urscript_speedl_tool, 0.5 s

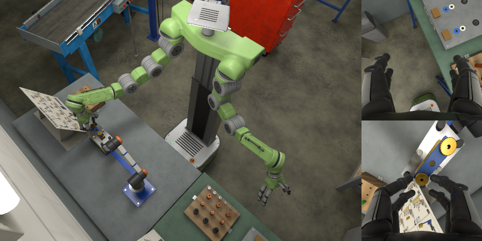R -510 1316 729, 2 100 0, -8 0 -100, 34, tips 18 -25 146, 18 25 147, -18 23 146, -18 -23 146. L 524 1244 298, 23 87 -44, -92 5 -38, 126, tips 18 74 147, 18 -74 147, -18 -74 147, -18 74 147. Base. Camera 1505, 3 86 51, 100 -4 0

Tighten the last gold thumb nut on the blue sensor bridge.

speedl(in_tool([0.017, 0.033, -0.001, 0.05, -0.02, -2.21]), a=5) # right
rq_move(187) # right
set_thumb([0.000, 0.000, 0.000]) # right
set_index([0.000, 0.000, 0.000]) # right
set_middle([0.000, 0.000, 0.000]) # right
set_ring([0.000, -0.003, 0.000]) # right
speedl(in_tool([0.000, 0.000, 0.000, 0.00, 0.00, 0.00]), a=5) # left
rq_move(0) # left
set_thumb([0.000, 0.000, 0.000]) # left
set_index([0.000, 0.000, 0.000]) # left
set_middle([0.000, 0.000, 0.000]) # left
set_ring([0.000, 0.000, 0.000]) # left
set_base([0.000, 0.000, 0.000])
